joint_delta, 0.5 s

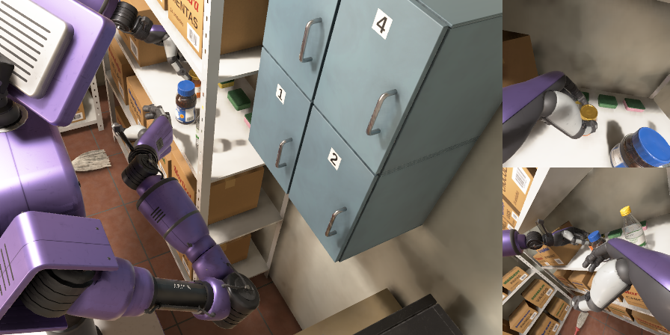R joints 53 12 -87 125 2 -53 130, 418 329 113, -21 90 -37, 97 23 0, 101, tips 26 18 218, 42 145 219, 11 146 219, -17 70 116, -37 68 104. L joints -24 109 0 115 -119 5 -85, 733 512 105, 23 -66 -72, -95 -32 -1, 32, tips 26 -44 218, 27 -125 219, 11 -79 110, -18 -75 98, -39 -74 89. Torso joints 566. Camera 72 -918 1320, 39 55 -74, 88 -47 11

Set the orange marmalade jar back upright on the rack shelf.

R500500500501499499500499t500500500i500500500m500500500r500500500l500500500 L532530461503517480507523t500518499i500486500m500501510r500503507l501503506
